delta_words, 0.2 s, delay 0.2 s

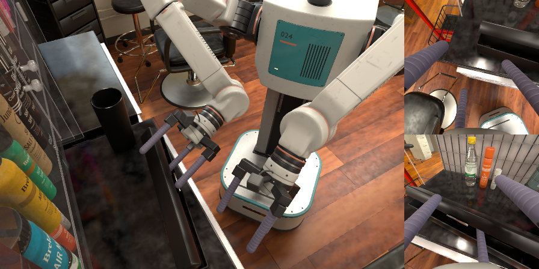R -106 559 376, -69 30 -66, -62 -72 31, 116. L 80 576 236, -48 71 -51, -77 -6 63, 116. Camera 707, -2 76 65, 100 2 0

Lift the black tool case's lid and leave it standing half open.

R right 1 away 1 tipaway 0 L down 1 tipaway 0
